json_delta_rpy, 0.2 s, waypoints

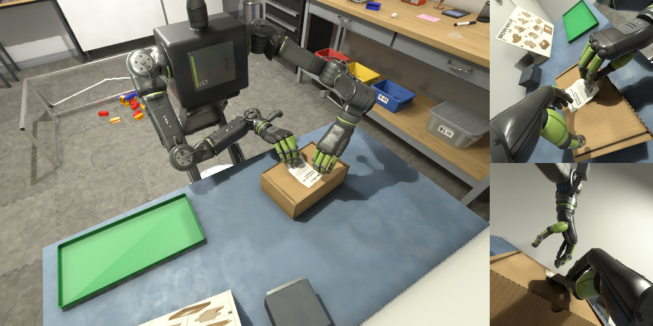R 451 115 119, 78 9 -62, 61 7 79, 0, tips 14 41 123, 19 51 124, 4 53 125, -13 48 120, -27 50 110. L 514 189 132, -4 14 -99, -24 96 14, 71, tips 15 -4 124, 21 -90 126, 4 -89 126, -12 -90 122, -27 -88 110. Base. Camera 901 -298 760, -60 30 -74, 49 87 -4

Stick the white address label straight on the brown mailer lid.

{"right": {"position": {"x": -1.0, "y": 1.6, "z": -0.1}, "rotation": {"roll": 0.2, "pitch": 0.2, "yaw": -1.9}, "thumb": {"thumb_x": 1.9, "thumb_y": 14.5, "thumb_z": -5.6}, "index": {"index_x": 0.7, "index_y": -11.1, "index_z": -5.0}, "middle": {"middle_x": 0.8, "middle_y": -5.6, "middle_z": -2.7}, "ring": {"ring_x": 0.2, "ring_y": -1.0, "ring_z": -0.5}, "little": {"little_x": 0.0, "little_y": -0.1, "little_z": 0.0}}, "left": {"position": {"x": 1.6, "y": -11.6, "z": -8.1}, "grip": 0.74, "thumb": {"thumb_x": 0.2, "thumb_y": 0.2, "thumb_z": -0.1}, "index": {"index_x": 0.0, "index_y": -0.2, "index_z": 0.0}, "middle": {"middle_x": 0.0, "middle_y": 0.2, "middle_z": 0.0}, "ring": {"ring_x": 0.0, "ring_y": -0.5, "ring_z": 0.0}, "little": {"little_x": -0.3, "little_y": -4.0, "little_z": -1.5}}, "base": {"forward": 0.1, "left": 0.0, "turn_left": 0.0}}
